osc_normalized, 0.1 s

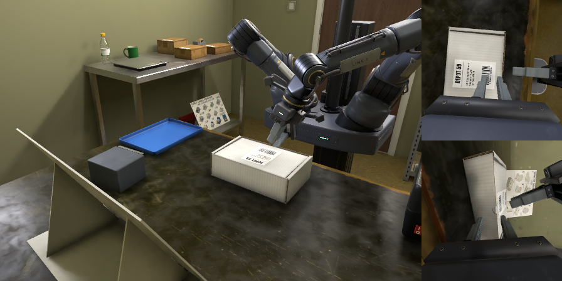R 447 -2 74, 94 3 -34, 34 1 94, 40. L 518 29 119, 1 -37 -93, -100 -2 -1, 22. Base. Camera 1313 444 515, -70 -58 -42, -63 77 -1

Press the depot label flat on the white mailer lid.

[-0.007, -0.086, 0.092, 0.000, 0.000, 0.000, -0.27, -0.002, 0.089, 0.063, 0.000, 0.000, 0.000, 0.08, 0.000, 0.000, 0.000]
